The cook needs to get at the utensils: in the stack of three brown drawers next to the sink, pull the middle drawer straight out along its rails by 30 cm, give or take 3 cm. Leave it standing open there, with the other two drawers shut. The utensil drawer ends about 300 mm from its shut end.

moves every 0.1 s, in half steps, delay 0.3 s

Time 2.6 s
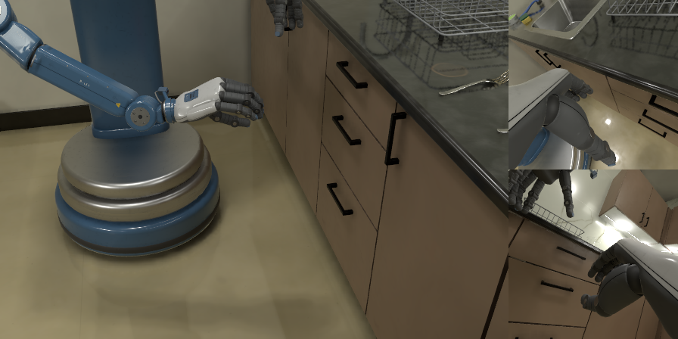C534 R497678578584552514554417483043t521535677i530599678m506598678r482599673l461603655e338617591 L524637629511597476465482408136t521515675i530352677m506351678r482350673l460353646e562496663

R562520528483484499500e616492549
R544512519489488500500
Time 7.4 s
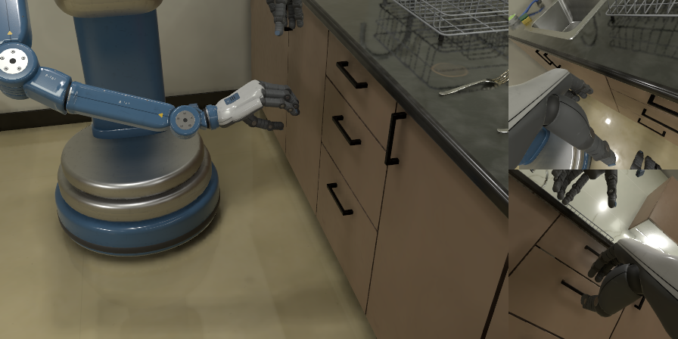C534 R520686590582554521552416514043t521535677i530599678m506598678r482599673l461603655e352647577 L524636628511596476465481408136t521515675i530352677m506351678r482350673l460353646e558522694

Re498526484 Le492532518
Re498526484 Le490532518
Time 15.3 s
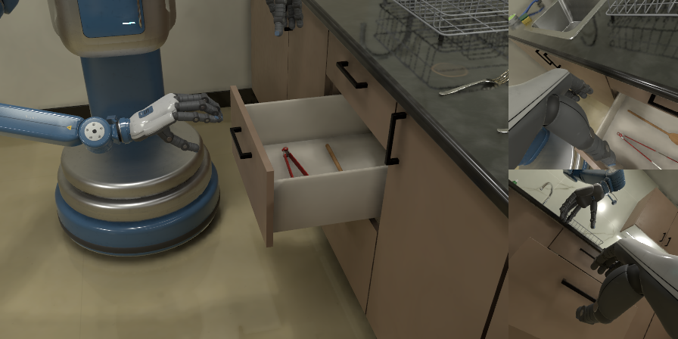C534 R464688577581556520554417514099t521507677i530626678m506627678r482628673l461628654e296655565 L524636628511596476465481408136t521515675i530352677m506351678r482350673l460353646e552543708

R482496497t500490499i500510499m500511500r500510500l500509496
Rt501491498m500511500r500510500l500508496
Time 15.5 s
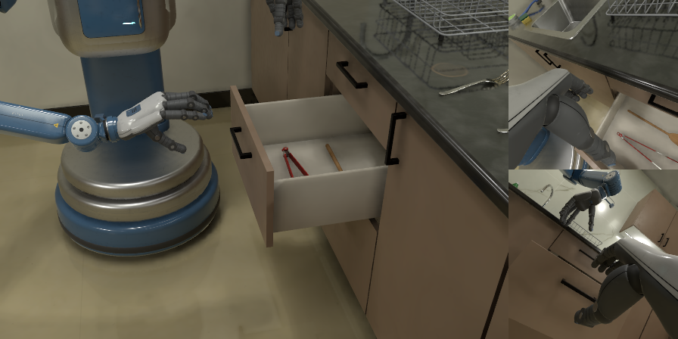C534 R457687576580556520554417514113t521499677i530634678m506634678r482634673l461634652e290651565 L524637628511596476465481408136t521515675i530352677m506351678r482350673l460353646e552543708

Ri500506499m500507500
hold
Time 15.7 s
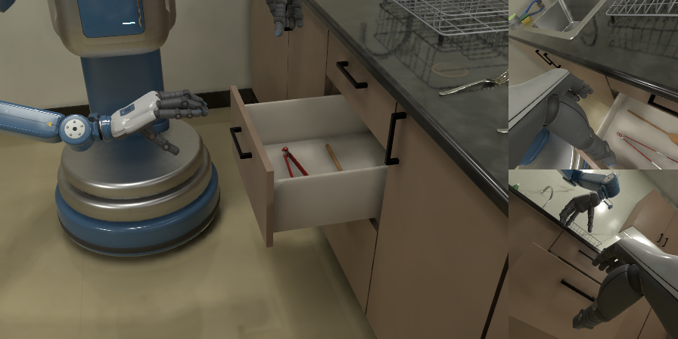C534 R455686575580556520554417514124t521494677i530639678m506639678r482640673l460639650e286649566 L524636628511596476465481408136t521515675i530352677m506351678r482350673l460353646e552543708

hold
hold
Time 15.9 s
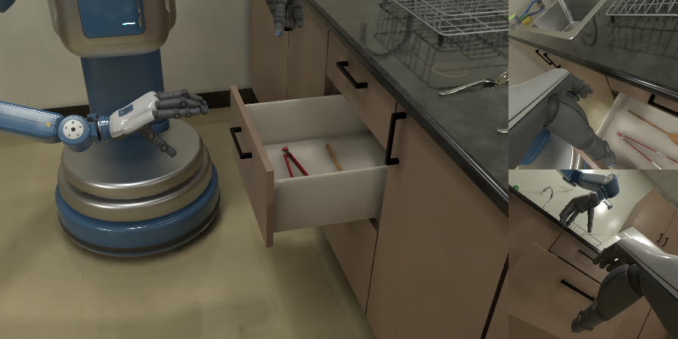C534 R454686575580556521555417513136t521486676i530645678m506648678r482648673l460645647e286648566 L524637628511596476465481408136t521515675i530352677m506351678r482350673l460353646e552543708

hold
R499500502
hold
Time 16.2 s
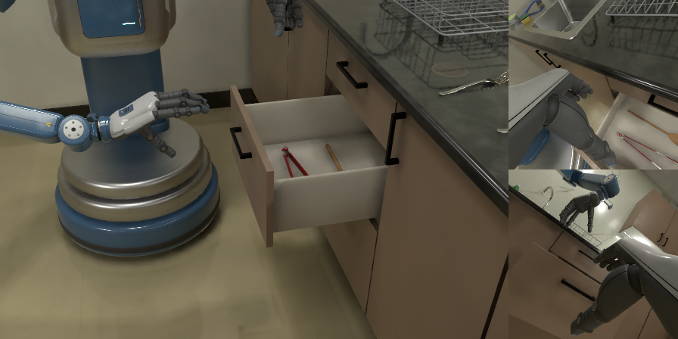C534 R454686575580556521555417514136t522485675i530649677m506649678r482649673l460647646e286648566 L524637628511596476465481408136t521515675i530352677m506351678r482350673l460353646e552543708

hold
R498498499
hold
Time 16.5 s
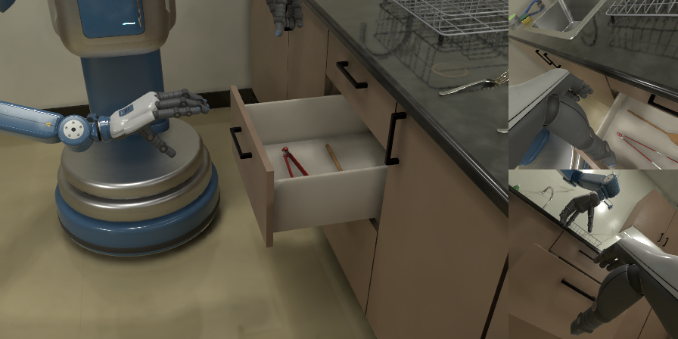C534 R454687575580556521555417514136t522485675i530649677m506649678r482649673l460647646e286648566 L524637628511596476465482408136t521515675i530352677m506351678r482350673l460353646e552543708

hold
hold
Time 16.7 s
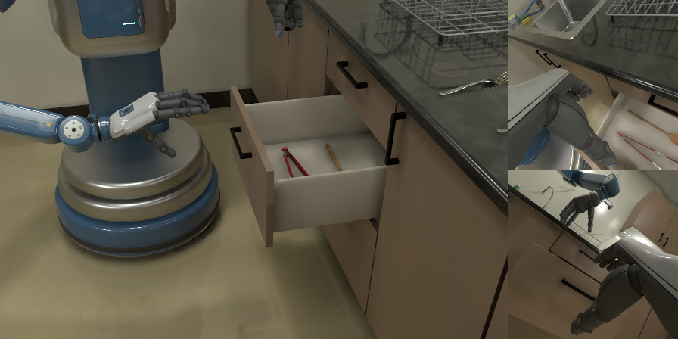C534 R454687575580556521555417514136t522485675i530649677m506649678r482649673l460647646e286648566 L524637628511596476465481408136t521515675i530352677m506351678r482350673l460353646e552543708

hold
hold
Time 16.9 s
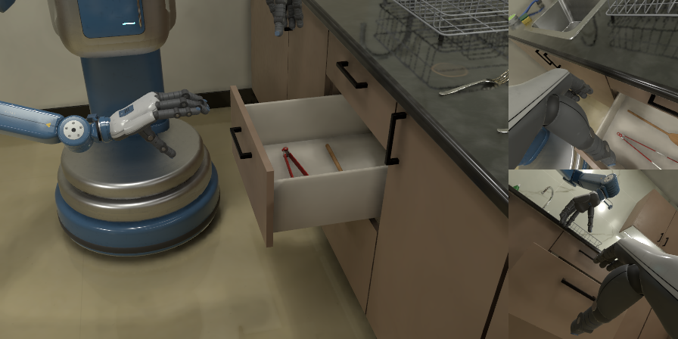C534 R454687575580556521555417514136t522485675i530649677m506649678r482649673l460647646e286648566 L524637628511596476465481408136t521515675i530352677m506351678r482350673l460353646e552543708

hold
hold
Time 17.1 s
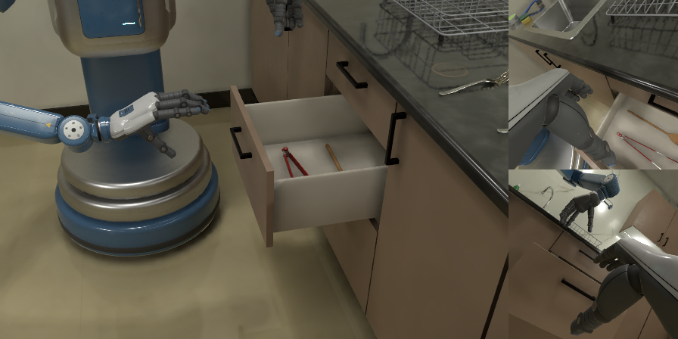C534 R454687575580556521555417514136t522485675i530649677m506649678r482649673l460647646e286648566 L524637628511596476465481408136t521515675i530352677m506351678r482350673l460353646e552543708

hold
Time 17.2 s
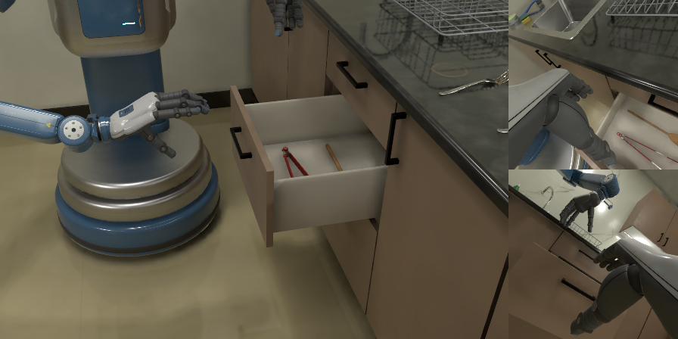C534 R454687575580556521555417514136t522485675i530649677m506649678r482649673l460647646e286648566 L524637628511596476465481408136t521515675i530352677m506351678r482350673l460353646e552543708

hold
hold
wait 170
done
